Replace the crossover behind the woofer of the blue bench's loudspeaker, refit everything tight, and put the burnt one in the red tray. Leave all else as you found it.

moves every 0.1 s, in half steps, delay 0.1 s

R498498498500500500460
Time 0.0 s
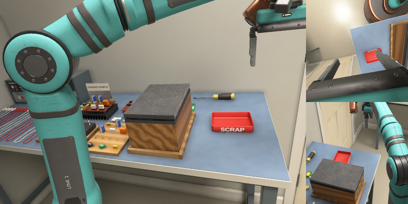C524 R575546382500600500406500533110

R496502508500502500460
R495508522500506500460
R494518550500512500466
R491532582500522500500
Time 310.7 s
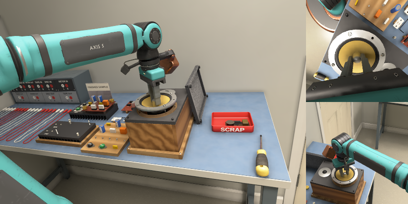C524 R492581423500600500456500590024

hold
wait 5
R500494500
hold
R502496500
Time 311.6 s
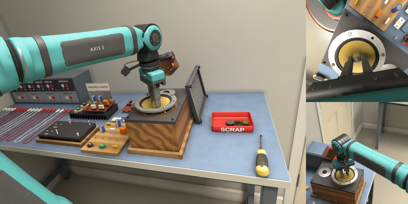C524 R492581423500600500456500590024

R500498498
R500498498
R500500498
R500500498
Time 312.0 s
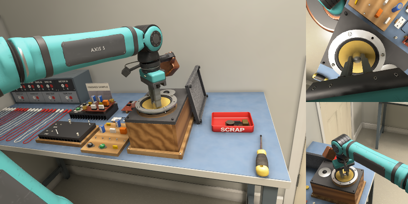C524 R492582423500600500456500590024

R500500498
R498500498
R498500498
hold
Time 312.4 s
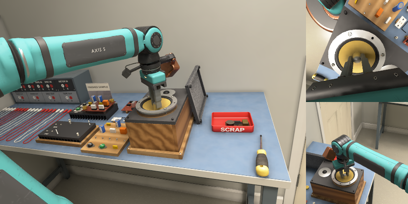C524 R492583423500600500456500590024

hold
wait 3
R498494498
R498496498
R500498498
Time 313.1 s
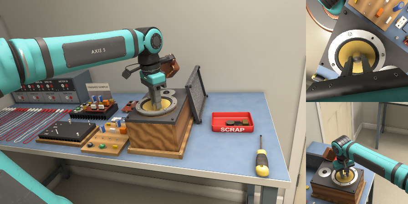C524 R492584423500600500456500590024

R500500498
R500500498
hold
R498500498
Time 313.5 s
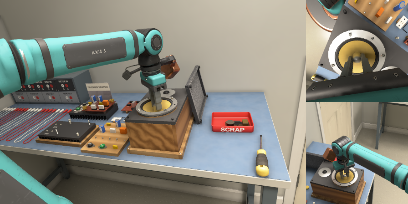C524 R492585423500600500456500590024

R498500500
hold
hold
hold
R500492498500500500500
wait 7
R498498498500500500514
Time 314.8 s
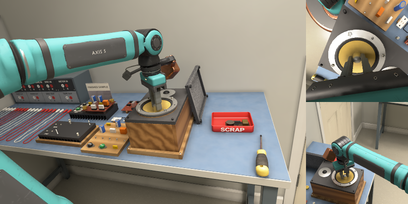C524 R492585423500600500456500590024

hold
hold
hold
hold
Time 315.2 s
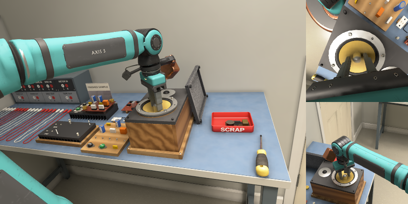C524 R492585423500600500457500590038

hold
R500496498
R500484498
R502466498502500500512
R508438490504504500500
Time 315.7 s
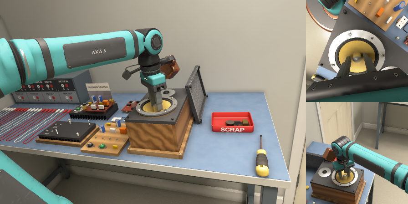C524 R492584423500600500457500590042

R519416479506512502500
R537414461514530506500
R556424446520548509500
R570442436528560513500
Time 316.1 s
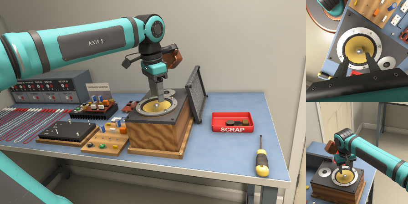C524 R495573421499600504464496593050

R576458429531566517500
R578468429533568519500
R578478427535568523500
R580484429537568525500
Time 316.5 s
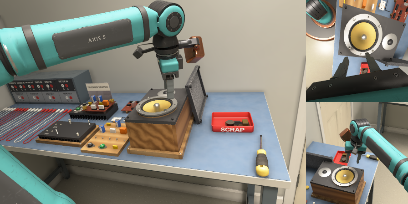C524 R507566409494597524501476597050

R580490429539568525500
R584492429543568527500
R586492427547570526500
R590492425549570528500
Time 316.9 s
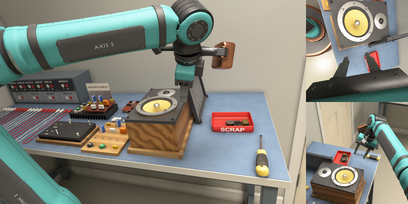C524 R519565399494588546538459583050

R593492421555572530500
R597494419559572532500
R601504415567574536500
R607518410577576541500
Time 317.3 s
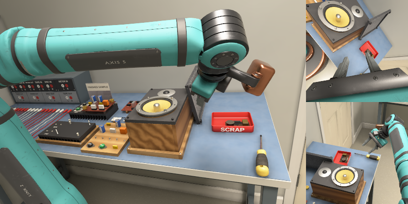C524 R533564387503570571570448549050

R607542410584576547500
R601566415588572553500
R591588421586564555500
R578606429582556555500
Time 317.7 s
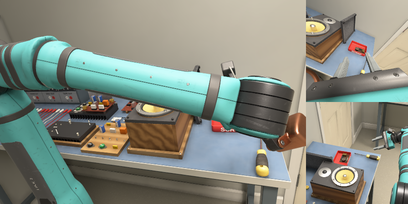C524 R547571376518541589590456502050

R568618440574548554500
R558624450564542550500
R547618464549532540500
R535604479533522529500
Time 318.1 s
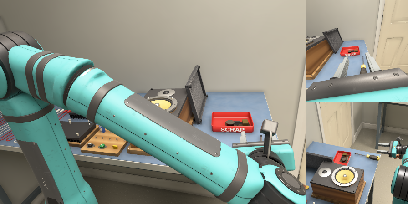C524 R557588367534512593594487467050

R524584493
R516568505
R508548510
R504528508
